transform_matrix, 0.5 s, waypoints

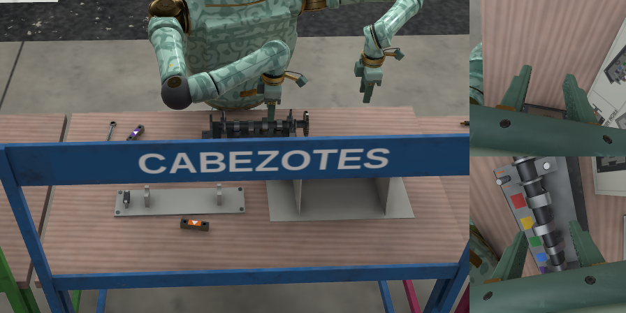R 356 -5 171, -3 0 -100, 94 -34 -3, 52. L 390 294 186, -1 -1 -100, 96 -28 0, 41. Base. Camera 1638 -571 1359, -67 24 -70, 32 95 1
right matrix: 0.339 0.941 -0.028 0.356 0.941 -0.339 0.003 -0.005 -0.007 -0.028 -1.000 0.171; gripper: 0.052
left matrix: 0.284 0.959 -0.006 0.390 0.959 -0.284 -0.006 0.294 -0.008 -0.004 -1.000 0.186; gripper: 0.041
base: 0.000 0.000 0.000

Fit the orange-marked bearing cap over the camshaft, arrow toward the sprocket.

right matrix: 0.859 0.511 -0.021 0.447 0.511 -0.859 0.011 -0.128 -0.012 -0.020 -1.000 0.163; gripper: 0.096
left matrix: 0.284 0.959 -0.006 0.390 0.959 -0.284 -0.006 0.293 -0.007 -0.004 -1.000 0.187
